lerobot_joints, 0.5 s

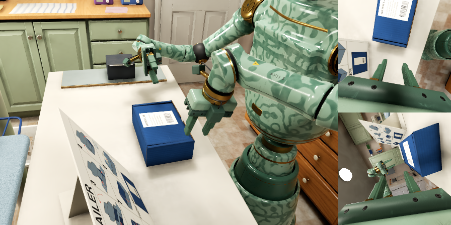R joints 32 33 -12 91 144 -93 54, 493 -159 164, 5 99 -11, -11 -10 -99, 49. L joints 103 50 -93 114 117 -89 -3, 473 173 165, 16 -21 -96, -98 5 -17, 41. Torso joints 326. Base. Camera 744 679 606, -29 -77 -57, -95 31 6
{"right_j1.pos": 32.2, "right_j2.pos": 32.7, "right_j3.pos": -12.3, "right_j4.pos": 91.3, "right_j5.pos": 144.3, "right_j6.pos": -93.5, "right_j7.pos": 54.4, "right_grip.pos": 45, "left_j1.pos": 103.1, "left_j2.pos": 50.2, "left_j3.pos": -93.2, "left_j4.pos": 114.2, "left_j5.pos": 117.1, "left_j6.pos": -88.7, "left_j7.pos": -3.4, "left_grip.pos": 37, "t1.pos": 326.1, "forward.pos": 0.0, "left.pos": 0.0, "turn_left.pos": 0.0}

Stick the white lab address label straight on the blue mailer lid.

{"right_j1.pos": 32.5, "right_j2.pos": 33.0, "right_j3.pos": -12.3, "right_j4.pos": 90.6, "right_j5.pos": 144.9, "right_j6.pos": -94.0, "right_j7.pos": 54.2, "right_grip.pos": 45, "left_j1.pos": 103.1, "left_j2.pos": 50.2, "left_j3.pos": -93.2, "left_j4.pos": 114.2, "left_j5.pos": 117.2, "left_j6.pos": -88.8, "left_j7.pos": -3.3, "left_grip.pos": 37, "t1.pos": 326.1, "forward.pos": 0.0, "left.pos": -0.1, "turn_left.pos": 0.0}
